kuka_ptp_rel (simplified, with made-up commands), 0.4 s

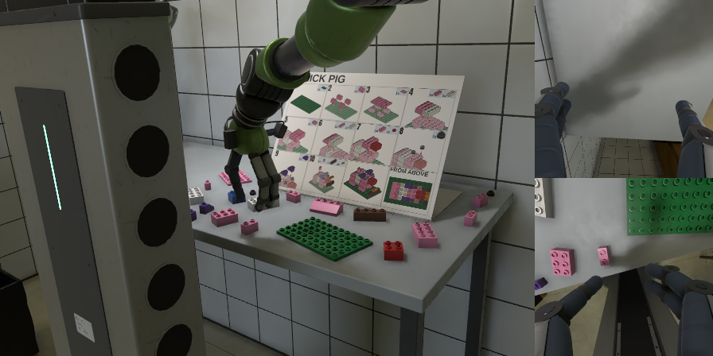R joints -61 -33 105 20 -36 148, 165 -26 826, 0 -1 -100, -18 -98 1, 52, tips 0 -35 146, 12 34 146, -12 34 146. L joints 41 32 54 -28 -115 -46, 444 595 940, 0 0 -100, -100 0 0, 126, tips 0 75 145, 12 -74 147, -12 -74 147. Torso joints 786. Base. Camera -462 -598 1138, 73 61 -31, 63 -77 -6

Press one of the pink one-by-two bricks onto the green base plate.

R: PTP_REL {A1 -0.02, A2 -0.18, A3 0.08, A4 0.06, A5 0.17, A6 -0.08}
L: PTP_REL {A1 -0.05, A2 -0.32, A3 0.68, A4 -0.07, A5 -0.29, A6 -0.11}
SET_base({forward 24.0, left 24.3, turn_left 0.96})
